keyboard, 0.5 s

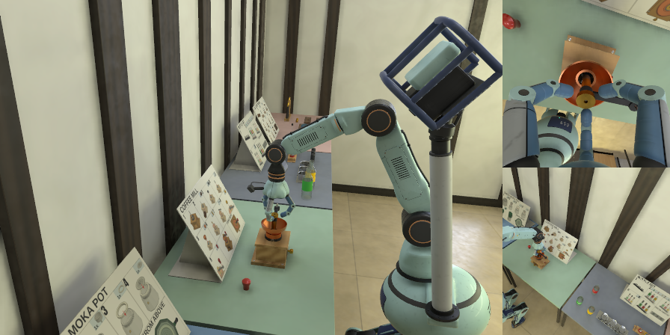R 105 686 1283, 1 100 -1, 43 0 90, 41, tips 0 -29 133, 25 14 133, -24 14 132. Base. Camera 855, 1 36 93, 100 -3 0

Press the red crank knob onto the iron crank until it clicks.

> a19 r11 s40 q2 z3
